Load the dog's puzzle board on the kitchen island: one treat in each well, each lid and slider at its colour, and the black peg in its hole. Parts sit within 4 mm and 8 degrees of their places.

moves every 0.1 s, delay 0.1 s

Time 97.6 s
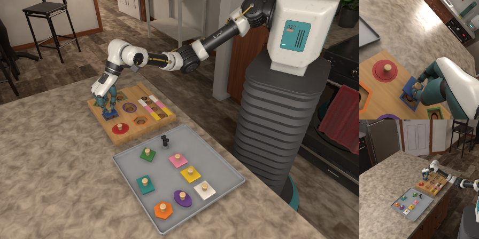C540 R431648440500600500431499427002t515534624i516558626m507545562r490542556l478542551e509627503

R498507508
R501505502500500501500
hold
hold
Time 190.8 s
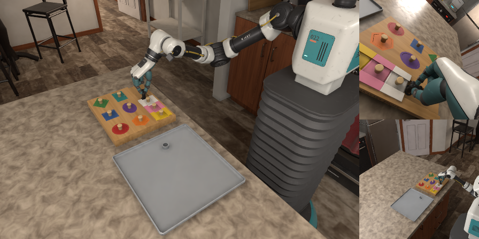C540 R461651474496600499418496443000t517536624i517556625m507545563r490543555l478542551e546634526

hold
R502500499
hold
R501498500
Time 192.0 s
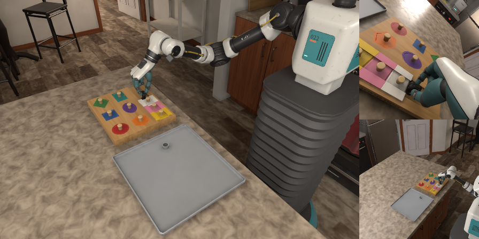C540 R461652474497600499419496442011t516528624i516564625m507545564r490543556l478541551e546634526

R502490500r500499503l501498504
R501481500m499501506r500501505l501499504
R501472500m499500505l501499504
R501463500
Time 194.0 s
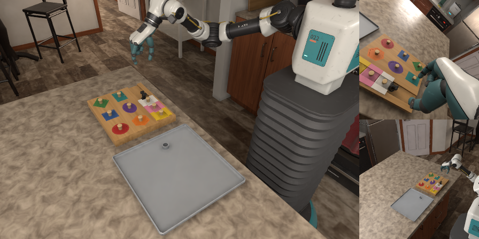C540 R463618481497600499419496442032t515514624i515580625m506543574r490540566l479539560e538615536

hold
hold
hold
hold
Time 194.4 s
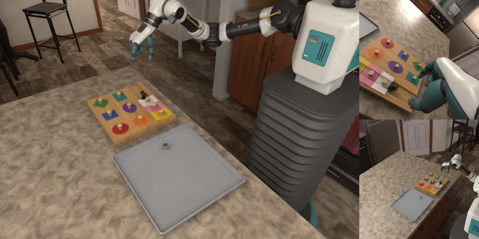C540 R463618481497600499419496442032t515514624i515580625m506543574r490540566l479539560e538615536

done
